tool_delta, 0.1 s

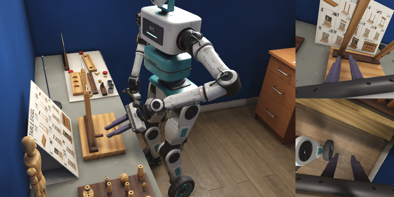R -72 1241 1772, 0 100 0, -51 0 86, 42. L -152 817 996, -84 54 -4, -31 -43 85, 27. Base. Camera 1728, 1 54 84, 100 -3 0

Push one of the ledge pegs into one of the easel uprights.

R500500500 L506506494511497490540 B500500500
